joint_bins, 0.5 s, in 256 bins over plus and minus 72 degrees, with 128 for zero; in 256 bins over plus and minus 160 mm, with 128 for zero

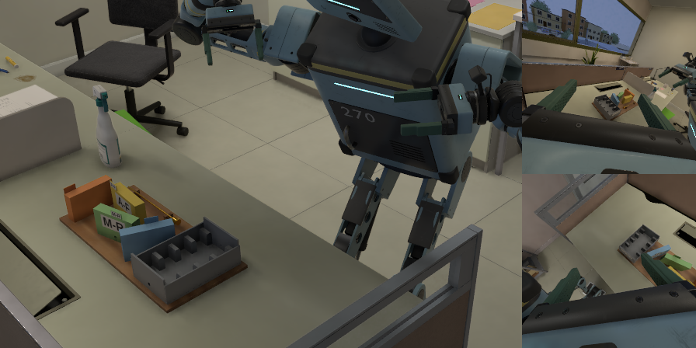R joints 71 90 18 138 -54 84 19, 312 -277 455, 49 47 -73, 68 -73 -1, 110. L joints 62 66 5 136 -74 45 3, 428 211 483, 53 -84 -7, -84 -54 8, 110. Torso joints 348. Base. Camera 1649 751 1164, -69 -50 -52, -57 82 -4

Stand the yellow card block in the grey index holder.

127 131 127 128 129 125 127 255 127 128 129 127 129 128 127 255 128 131 133 129
